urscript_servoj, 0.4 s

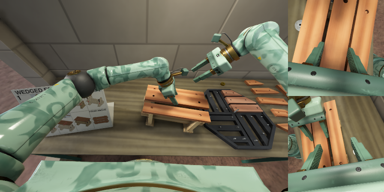R joints 64 55 -46 97 133 -102 -12, 489 -236 310, 8 58 -81, 99 -16 -1, 68. L joints 76 2 -83 79 107 -74 -6, 426 -157 202, -9 -52 -85, -99 15 1, 55. Torso joints 408. Base. Camera 118 1 617, 61 2 -80, 3 -100 0
servoj([1.1203, 0.9529, -0.8039, 1.6951, 2.3200, -1.7862, -0.2131]) # right
rq_move(97) # right
servoj([1.3341, 0.0380, -1.4554, 1.3772, 1.8618, -1.2981, -0.0983]) # left
rq_move(128) # left
set_torso([0.408])
set_base([0.000, 0.000, 0.0000])

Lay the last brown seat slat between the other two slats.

servoj([1.3195, 0.0356, -1.4598, 1.3706, 1.8470, -1.2871, -0.1074]) # left
rq_move(151) # left
set_base([0.000, 0.000, -0.0003])
